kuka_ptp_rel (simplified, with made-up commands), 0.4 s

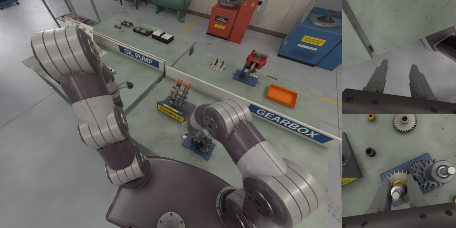R joints -43 15 60 88 -72 28 -39, 382 -22 961, 40 -23 -89, -50 -87 0, 32. L joints 40 22 -2 125 -1 36 94, 312 403 1102, -1 0 -100, -73 -68 1, 44. Torso joints 820. Base. Camera 8 24 1683, 52 17 -83, 31 -95 0

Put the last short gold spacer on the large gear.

R: PTP_REL {A1 -0.12, A2 -0.16, A3 -0.27, A4 0.36, A5 0.38, A6 0.08, A7 -0.29}
R: GRIP(43.7)
L: PTP_REL {A1 -0.03, A2 -0.06, A3 0.01, A4 0.06, A5 -0.01, A6 -0.02, A7 0.04}
